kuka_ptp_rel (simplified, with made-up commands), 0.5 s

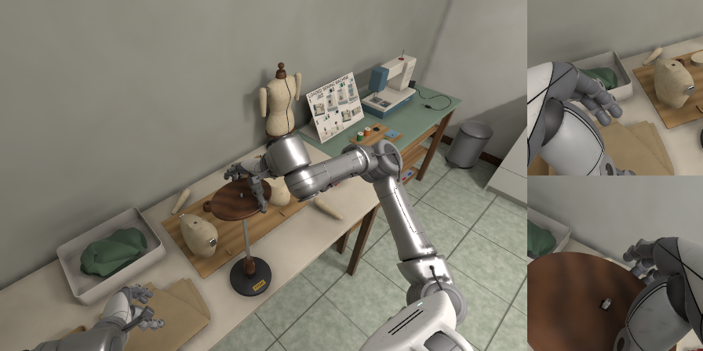R joints 108 52 -54 111 85 -99 89, 585 -40 457, 4 16 -99, 100 -6 3, 104, tips 8 -16 129, 27 138 120, 7 126 128, -12 122 127. L joints 73 99 -44 107 -70 66 -138, 522 301 363, 0 -42 -91, -100 -1 0, 61, tips 12 -13 134, 25 -89 135, 7 -89 136, -11 -44 71. Torso joints 609. Base. Camera 116 278 1063, 56 -46 -69, -65 -76 -3

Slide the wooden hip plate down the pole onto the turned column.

R: PTP_REL {A1 -7.07, A2 1.22, A3 -3.07, A4 9.14, A5 -6.15, A6 4.14, A7 5.67}
L: PTP_REL {A1 0.13, A2 -0.04, A3 0.04, A4 -0.11, A5 0.04, A6 0.17, A7 -0.01}
L: GRIP(60.8)
SET_torso({t1 -1.2})
